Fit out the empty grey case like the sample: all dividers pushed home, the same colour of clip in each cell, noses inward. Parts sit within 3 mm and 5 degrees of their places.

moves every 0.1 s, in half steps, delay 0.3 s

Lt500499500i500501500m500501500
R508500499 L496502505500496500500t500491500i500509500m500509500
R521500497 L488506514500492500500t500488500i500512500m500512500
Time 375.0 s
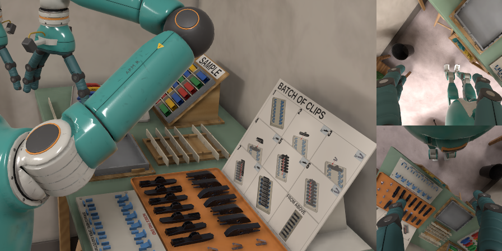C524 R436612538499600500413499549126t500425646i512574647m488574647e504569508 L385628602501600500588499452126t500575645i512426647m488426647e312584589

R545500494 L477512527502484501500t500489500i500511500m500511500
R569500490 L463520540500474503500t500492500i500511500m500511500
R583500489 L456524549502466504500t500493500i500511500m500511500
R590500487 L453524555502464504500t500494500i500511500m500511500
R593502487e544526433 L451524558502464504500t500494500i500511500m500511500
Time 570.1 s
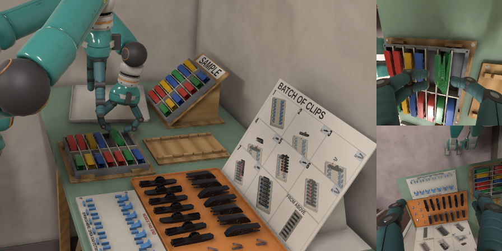C524 R460612535500600501480499598126t500425646i512574647m488574647e437585471 L460677635481598493592521532038t500528630i512473631m488473631e422593690

L500510500
L500508500499500502500
L498506499
L498504499
L497502500
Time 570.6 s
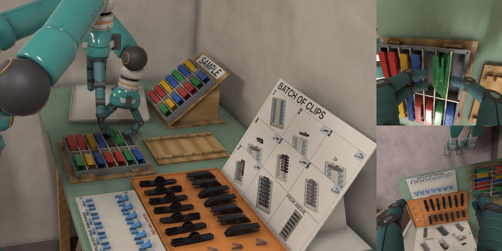C524 R460612535500600501480499598126t500425646i512574647m488574647e437585471 L460679635481598493592521532038t500528630i512473631m488473631e423595690

L497502500
L496500499
hold
L498500499
L498500499
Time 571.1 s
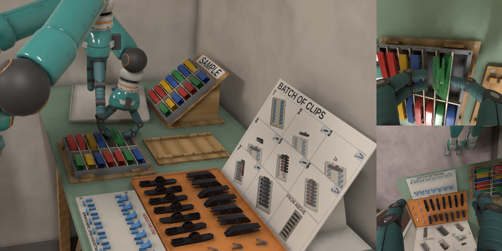C524 R460612535500600501480499598126t500425646i512574647m488574647e437585471 L459681635480598492592521532038t500528630i512473631m488473631e423595690

L497500500
L497500500
hold
hold
hold
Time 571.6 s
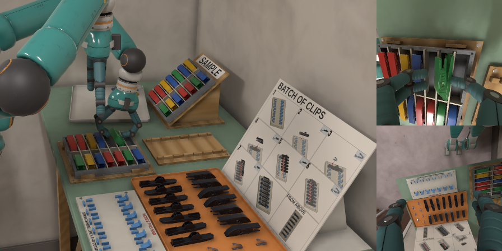C524 R460612535500600501480499598126t500425646i512574647m488574647e437585471 L458681635480598492592521532038t500528630i512473631m488473631e423595690

hold
L500498500
L498498499
hold
L498500499
L496498499
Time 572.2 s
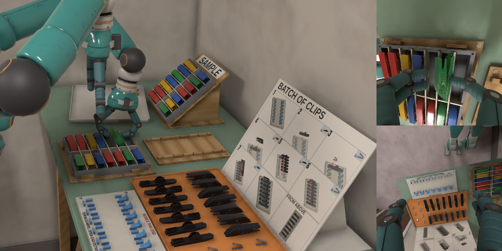C524 R460612535500600501480499598126t500425646i512574647m488574647e437585471 L458680635480598492592521532038t500528630i512473631m488473631e423595690

hold
L496500499
Lt500500499
hold
hold
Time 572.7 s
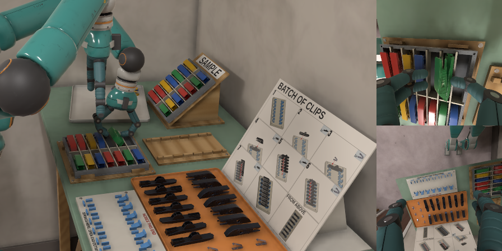C524 R460612535500600501480499598126t500425646i512574647m488574647e437585471 L457680635480598492592521532038t500528630i512473631m488473631e422595690

hold
hold
hold
L500502500
L503502500
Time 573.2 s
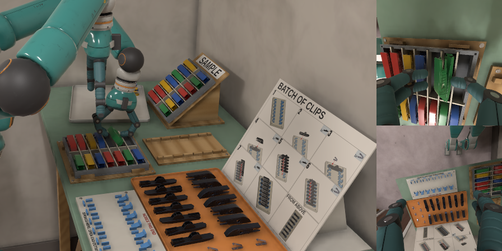C524 R460612535500600501480499598126t500425646i512574647m488574647e437585471 L457680634480598492592521532038t500528629i512473631m488473631e422595690

L504502501
L506502502
L506500502
L504498501
L503494500
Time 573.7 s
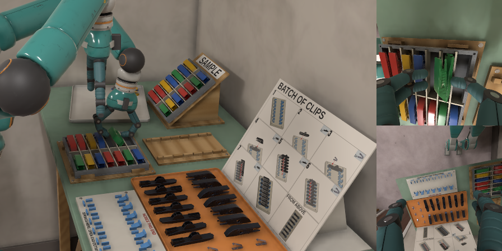C524 R460612535500600501480499598126t500425646i512574647m488574647e437585471 L458681635480598492592521532038t500528629i512473631m488473631e423595690

L500494500
L497496500
hold
hold
hold
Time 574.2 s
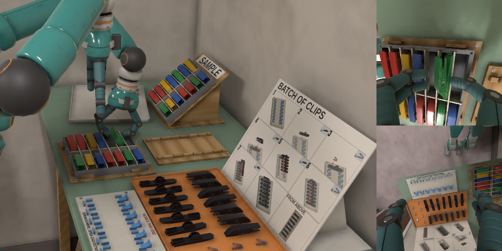C524 R460612535500600501480499598126t500425646i512574647m488574647e437585471 L458680635480598492592521532038t500528629i512473631m488473631e423595690

hold
L498500499
L496500499
L494500498
L494500498
hold
L498500499
L498500499
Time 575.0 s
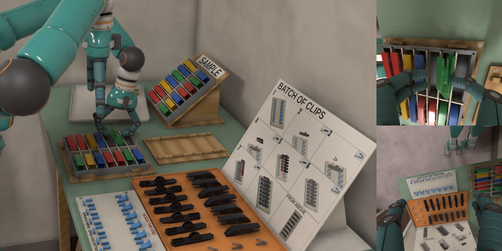C524 R460612535500600501480499598126t500425646i512574647m488574647e437585471 L457680635480598492592521532038t500528629i512473631m488473631e422595690

L497502500
L497502500
hold
L500502500
Lt500500501
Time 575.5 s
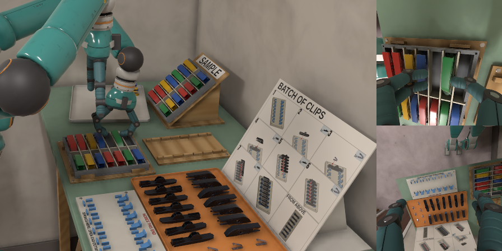C524 R460612535500600501480499598126t500425646i512574647m488574647e437585471 L457680634480598492592521532038t500528629i512473631m488473631e422595691

L500502500
hold
Lt500499500
hold
hold
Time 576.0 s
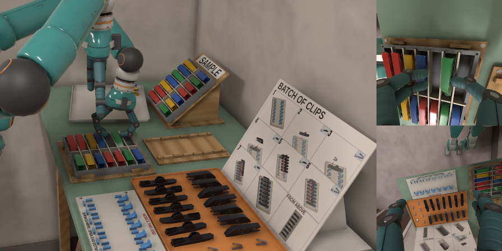C524 R460612535500600501480499598126t500425646i512574647m488574647e437585471 L457680634480598492592521532039t500529630i512473631m488473631e422595691

hold
L503500500
L506496502
L509492502
L506486502501500498500e500486494
L504484501503500497500
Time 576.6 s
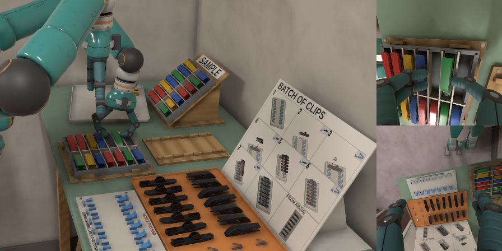C524 R460612535500600501480499598126t500425646i512574647m488574647e437585471 L457680634480598492592521532038t500528630i512473631m488473631e422595690

L504486501503500490500
L505490504506500484500
L505490504507500480500
L505490504507500480500
L503492503506500484500
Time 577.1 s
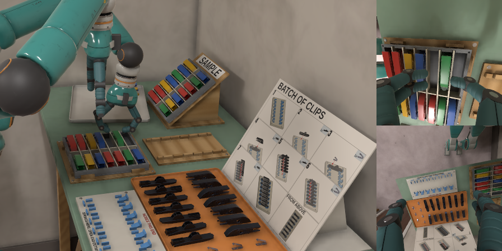C524 R460612535500600501480499598126t500425646i512574647m488574647e437585471 L459677635485599495593516532038t500528630i512473631m488473631e421592690

L502496501505500488500
hold
hold
hold
L502502501t500495500i500505500m500505500
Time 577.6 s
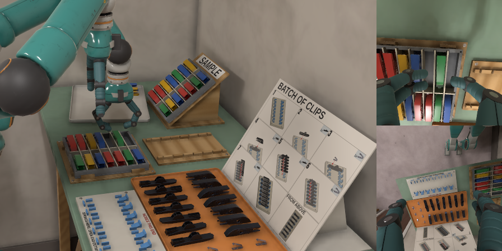C524 R460612535500600501480499598126t500425646i512574647m488574647e437585471 L460675636500600500595500533038t500528630i512473631m488473631e419588691

L502506501
L502510501i500505500m500505500
L502512501t500498500i500505500m500505500
L502514501t500498500i500505500m500505500
L502514501498500499500t500498500
L500514500t500497500i500502500
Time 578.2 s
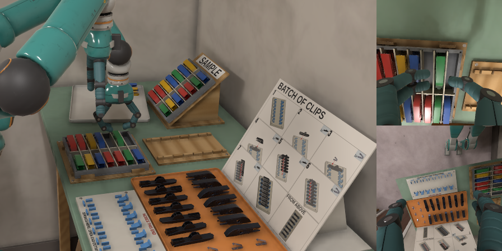C524 R460612535500600501480499598126t500425646i512574647m488574647e437585471 L460676636500600500594500533029t500524630i512477631m488477631e419589691

L500514500t500499499
L500512500t500496497i500504498m500504498
L500510500t500500499i500501500m500501500
Lt500499500i500499500m500499500
Lt500500501i500498501m500498501
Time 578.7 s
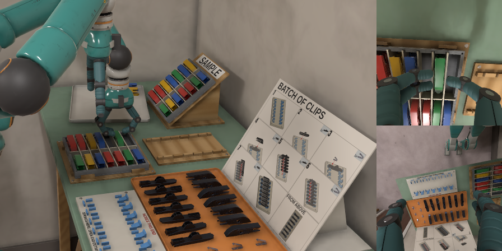C524 R460612535500600501480499598126t500425646i512574647m488574647e437585471 L460680636500600500595500533021t500521630i512482631m488482631e420591692

hold
Lt500500501
Lt500496500i500504500m500504500
Lt500495500i500505500m500505500
Lt500495500i500505500m500505500
Lt500497500i500505500m500505500
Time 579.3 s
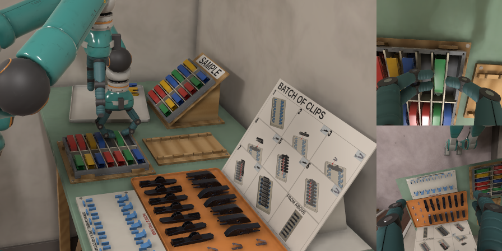C524 R460612535500600501480499598126t500425646i512574647m488574647e437585471 L460681636500600500595500533020t500519629i512482631m488482630e420591691

Lt500498498i500503498m500502498
Lt500491493i500508495m500508495
Lt500485489i500512492m500512492
Lt500483488i500513492m500513492
Lt500482488i500515492m500515492
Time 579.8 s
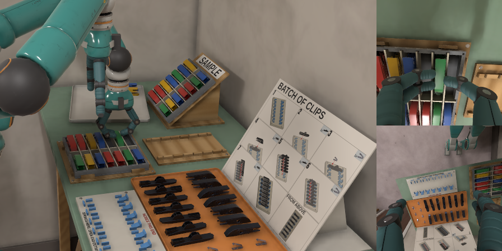C524 R460612535500600501480499598126t500425646i512574647m488574647e437585471 L460681636500600500595500533013t500516630i512486631m488486631e420591691

L500496500
L500492500
L500484500
L500478500
L498476499
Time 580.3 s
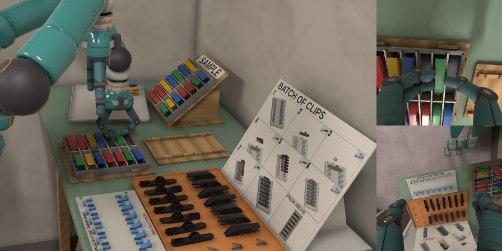C524 R460612535500600501480499598126t500425646i512574647m488574647e437585471 L460681636500600500595500533013t500516630i512486631m488486630e420591691

L494478498
L482482493e492484501
L471490488e492484501
L471498488
L480502493
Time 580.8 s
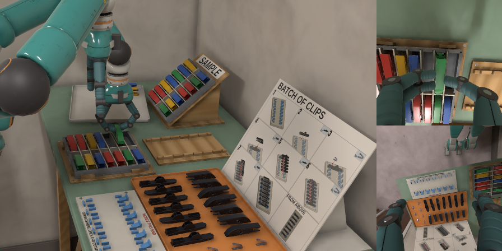C524 R460612535500600501480499598126t500425646i512574647m488574647e437585471 L460675636500600500595500533012t500516630i512487631m488487631e418589692

L490502497
hold
hold
Lt500481486
hold
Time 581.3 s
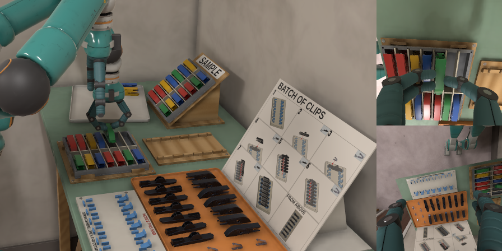C524 R460612535500600501480499598126t500425646i512574647m488574647e437585471 L454674634500600500594500533012t500516630i512487631m488487631e417587692

L501502498
L501506498
L501510498500498500500
L498514499
L498516499
L500518500
L500514500
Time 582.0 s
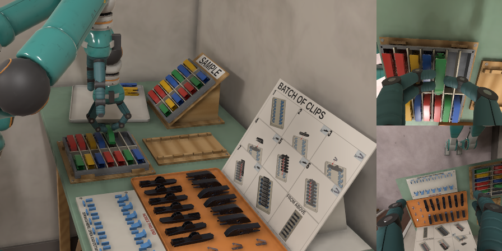C524 R460612535500600501480499598126t500425646i512574647m488574647e437585471 L454676633500600499594500533012t500516630i512487631m488487631e418587692

L500510500
hold
hold
hold
L500500500t500490494i500507497m500508497
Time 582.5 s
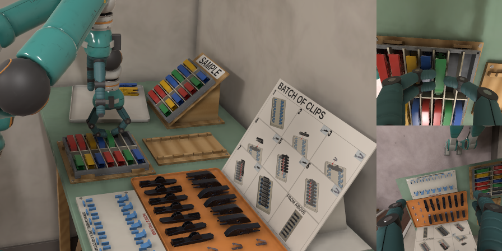C524 R460612535500600501480499598126t500425646i512574647m488574647e437585471 L454680633500600500594500534012t500516630i512487631m488487631e419589692

Lt500500499i500501500m500501500
Lt500502500i500499500m500499500
Lt500503500i500497500m500497500
Lt500504501i500495500m500495500
Lt500503500i500496500
Lt500501500
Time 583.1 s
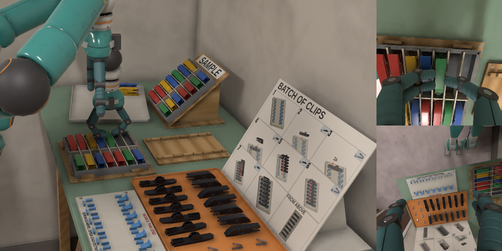C524 R460612535500600501480499598126t500425646i512574647m488574647e437585471 L454680633500600500594500534013t500517630i512487631m488487631e419589692

hold
L500498500
L500492500
L501486508500504500500
L501484524500510500500
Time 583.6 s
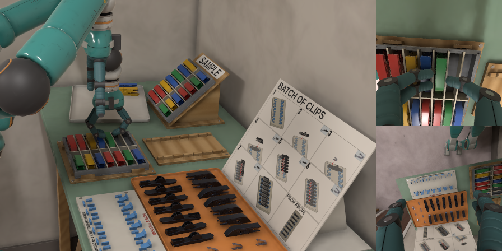C524 R460612535500600501480499598126t500425646i512574647m488574647e437585471 L454680633500600500594500534021t500520630i512482631m488482631e419589692

L503486549499520502500
L502490578499532502500
L502496599500540500500e439502550
L503498608501544498500
L502498609500546500500
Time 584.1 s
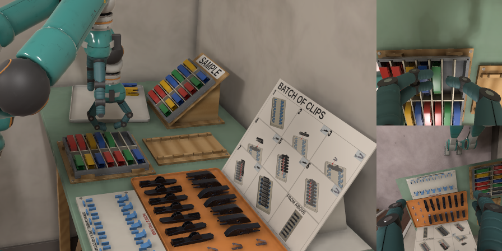C524 R460612535500600501480499598126t500425646i512574647m488574647e437585471 L454676641500600499597501523021t500520630i512482631m488482631e414589696

L503498610500546500500
L502500609500546500500
L502500609503546500500
L502500609501546498500e458506519
L503498610500548500500
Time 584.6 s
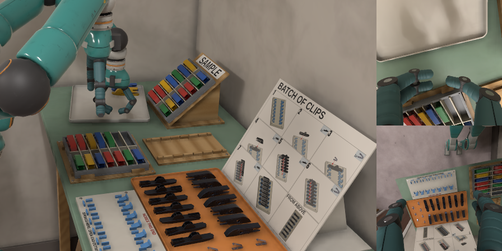C524 R460612535500600501480499598126t500425646i512574647m488574647e437585471 L455676671500600499598500481021t500520630i512482631m488482631e397592709

L505498609500548500500
L503500610501546498500
L502500609501546498500
L502500609502548501500
L503500610500548500500
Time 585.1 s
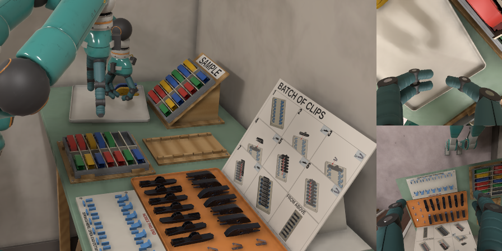C524 R460612535500600501480499598126t500425646i512574647m488574647e437585471 L455675701499600499581500442021t500520630i512482631m488482631e386594714

L505500609501546498500
L503498610501546498500e521510497
L503498610500548500500e531512492
L504500603501544498500
L503506589501538498500
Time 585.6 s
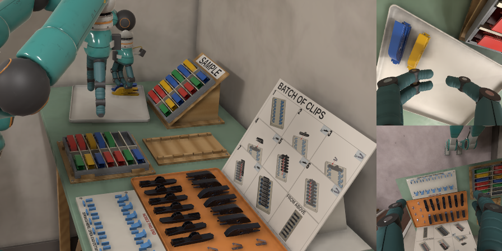C524 R460612535500600501480499598126t500425646i512574647m488574647e437585471 L456675731499600499549500413021t500520630i512482631m488482631e384598716

L501510567501528498500
L500510537503516500500
L499506517502508501500
L502502504
hold
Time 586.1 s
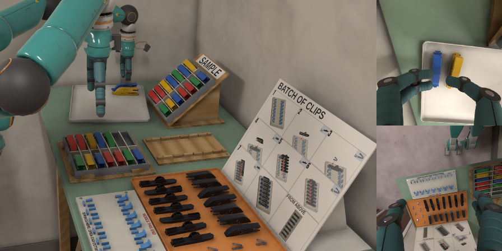C524 R460612536500600501480499598126t500425646i512574647m488574647e437585471 L456676754500600499518500402021t500520630i512482631m488482631e394604713

hold
hold
L500506500
L500514500501498498500
L500522497
L498526499
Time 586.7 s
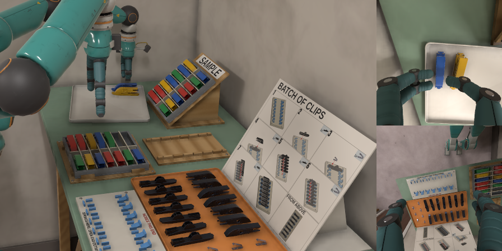C524 R460612535500600501480499598126t500425646i512574647m488574647e437585471 L456677755499600500516500401021t500520630i512482631m488482631e396606713

L500522500
L500514500
L501506498
hold
Lt500499500
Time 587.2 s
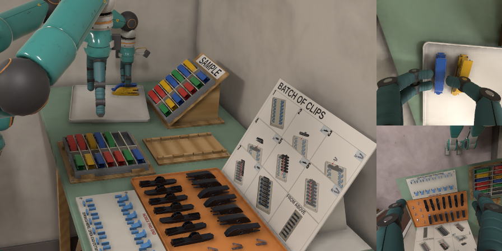C524 R460612535500600501480499598126t500425646i512574647m488574647e437585471 L456682755500600500516500401021t500520630i512482631m488482631e396608713

hold
Lt500495500i500505500m500505500
Lt500495500
Li500505499m500506499
Lt500499498i500503498m500503498
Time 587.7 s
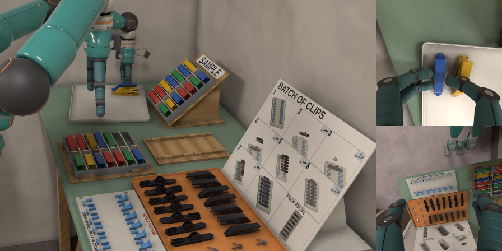C524 R460612535500600501480499598126t500425646i512574647m488574647e437585471 L456683755500600500516500401019t500518629i512482631m488482631e396608713

L499502502t500498498
L499494502
L500482500t500497499
L500464497
L501452490500496500500t500497498i500503499m500502499
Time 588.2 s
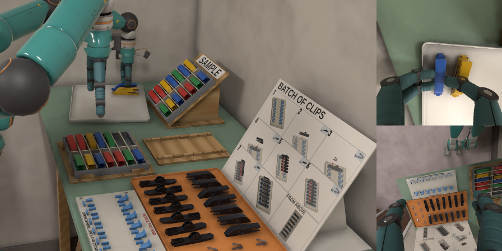C524 R460612535500600501480499598126t500425646i512574647m488574647e437585471 L456683755500600500516500401014t500516629i512485630m488485630e396608713

L502456470500486500500t500496498m500503499
L503468444500476500500t500495498
L502482420500466500500i500504499m500504499
L502494402500458500500t500494497i500505498m500505498e468470504
L501498393500456500500i500506498m500506498
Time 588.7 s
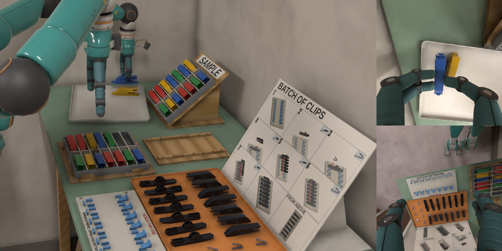C524 R460612535500600501480499598126t500425646i512574647m488574647e437585471 L457673750500600500523500403013t500516629i512486630m488486630e393603714

L503498392500454500500t500493496i500506497
L503498392499454502500
L504498393499454502500t500492496i500507497m500507497
L505498392500454500500t500491495i500508496
L504498390500452500500m500508496e519486490
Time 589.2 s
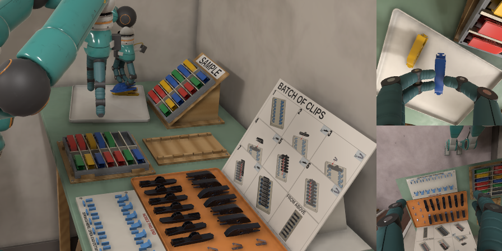C524 R460612535500600501480499598126t500425646i512574647m488574647e437585471 L457671723500600501559501419013t500516629i512486631m488486631e385596715

L503498392497452500500t500490494e524482487
L503500392497454500500
L503500392499454502500t500489493i500509495m500509495
L504498393500454500500
L504498393500454500500t500488492i500510495m500510495e547484472
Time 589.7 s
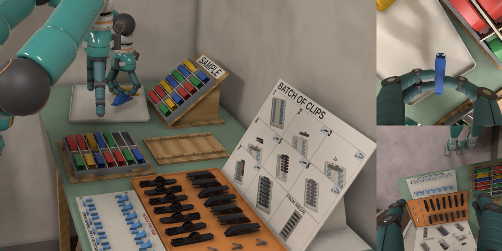C524 R460612535500600501480499598126t500425646i512574647m488574647e437585471 L458671693500600501588500452013t500516630i512486631m488486631e388593713

L503498392500452500500e553482466
L503498392499452502500e554480462
L504500393497454500500t500486491i500511494m500511494
L503500395500454500500
L503502400500458500500
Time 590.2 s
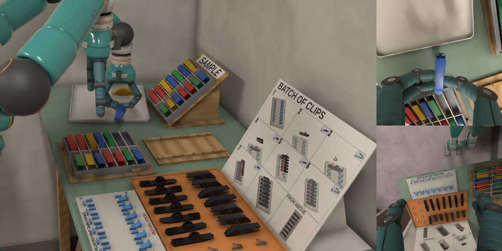C524 R460612535500600501480499598126t500425646i512574647m488574647e437585471 L459671663500600501600500493013t500516630i512486631m488486631e401589706

L502508420500466500500t500485490i500512494m500512494
L501516446497476500500
L501516474497488500500t500484489i500513493m500513493
L499514492
L500508500
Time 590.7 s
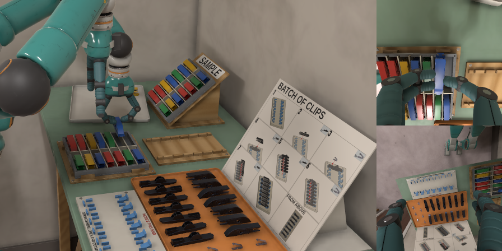C524 R460612535500600501480499598126t500425646i512574647m488574647e437585471 L460672638499600501596500529013t500515630i512486631m488486631e416586693

Lt500483488i500514492m500514492
hold
Lt500482487i500515492m500515492
L500500500
L501502498500498500500e501494496
L501506498
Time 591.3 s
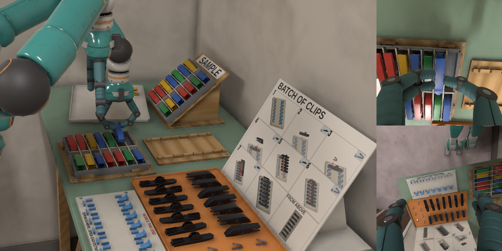C524 R460612535500600501480499598126t500425646i512574647m488574647e437585471 L460674636499600500595501532013t500515630i512486631m488486631e418587691

L500510497500500497500
L498514499
L500518500
L500518500500498500500
L500516500
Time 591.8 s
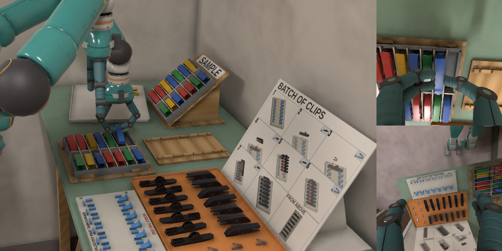C524 R460612535500600501480499598126t500425646i512574647m488574647e437585471 L460676636500600500594500533012t500515630i512486631m488486631e419587690

L500512500
hold
hold
hold
Lt500490494i500508496m500508496
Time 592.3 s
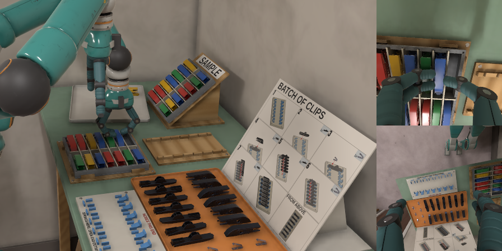C524 R460612535500600501480499598126t500425646i512574647m488574647e437585471 L460680636500600500594500534012t500515630i512486631m488486631e420589690

Lt500501500i500501500m500501500
Lt500502500i500499500m500498500
Lt500503500i500497500m500497500
Lt500504500i500495500m500495500
Li500496500
Lm500498499
Lt500500499i500500499m500500499
L500498500
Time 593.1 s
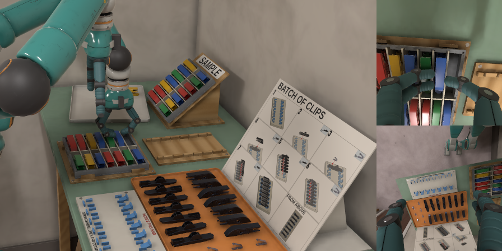C524 R460612535500600501480499598126t500425646i512574647m488574647e437585471 L461680636501600500594500534018t500518630i512484631m488483631e420589690

L500492500
L499488507500504500500
L499484523500512500500
L498484548500524500500
L498490577500538500500
L498496598500546500500e444504550
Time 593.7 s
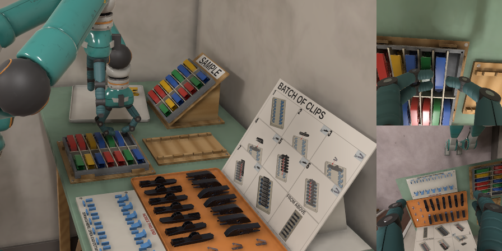C524 R460612535500600501480499598126t500425646i512574647m488574647e437585471 L460678636501600500594500533021t500520629i512482630m488482631e419588691

L500498605500550500500
L499498607500554500500
L497500608500554500500
L499500609500554500500
L499498609501554498500
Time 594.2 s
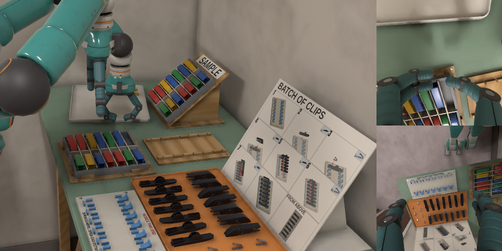C524 R460612535500600501480499598126t500425646i512574647m488574647e437585471 L460676657500600499600500498020t500520629i512482630m488482631e406589702

L497498608503554500500
L497500608502554501500e462506517
L499500609500554500500e471506512
L500498608500554500500e475508510
L497498608501554498500e482508509
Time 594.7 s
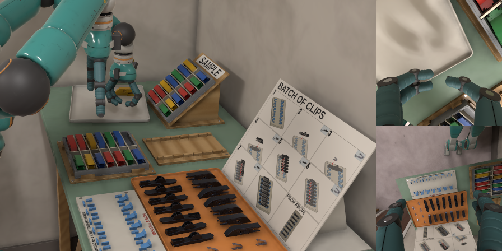C524 R460612535500600501480499598126t500425646i512574647m488574647e437585471 L459675687500600499587500450020t500520629i512482630m488482631e392594712

L497500608501554498500
L497500608500554500500
L499500609500556500500
L500502602501552498500
L500506587501544498500
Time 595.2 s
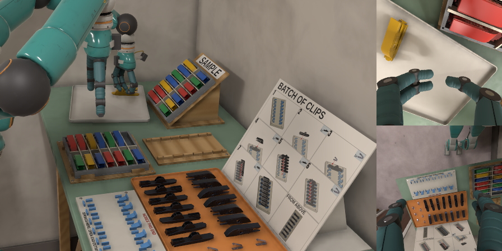C524 R460612535500600501480499598126t500425646i512574647m488574647e437585471 L458675717500600499552500415020t500520629i512482630m488482631e386596714

L499508562500532500500
L500508534500518500500
L500508516503508500500
hold
hold
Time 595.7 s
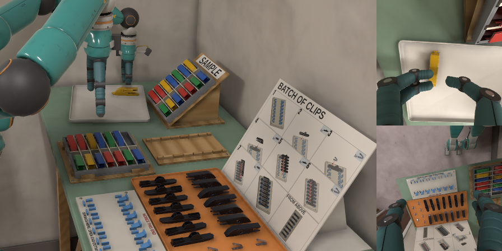C524 R460612535500600501480499598126t500425646i512574647m488574647e437585471 L458676742500600499512499401020t500520629i512482630m488482631e391601714

L500500500500500500500
hold
hold
L498506499
L498514499
L499522502
